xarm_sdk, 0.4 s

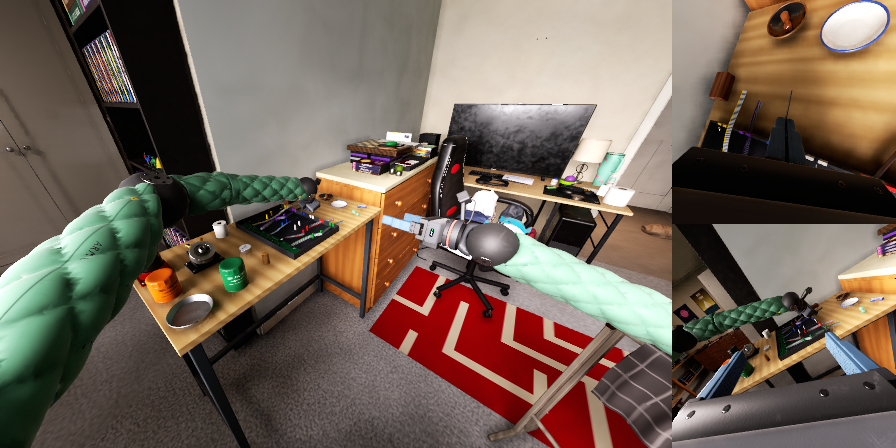R 652 -240 1064, 76 64 -7, 60 -74 -29, 110. L 1142 1 885, 70 -1 -72, -54 -66 -52, 1. Camera 153 -15 1337, 87 -10 -48, -12 -99 0
right.set_servo_cartesian([652.2, -239.9, 1063.7, -103.6, -72.4, -37.0])
right.set_gripper_position(850)
left.set_servo_cartesian([1142.0, 0.9, 884.8, -143.9, -27.6, -58.3])
left.set_gripper_position(11)

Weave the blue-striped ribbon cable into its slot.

right.set_servo_cartesian([652.3, -240.1, 1063.7, -103.6, -72.4, -37.0])
left.set_servo_cartesian([1143.3, 2.8, 887.1, -145.4, -29.1, -58.1])
left.set_gripper_position(0)
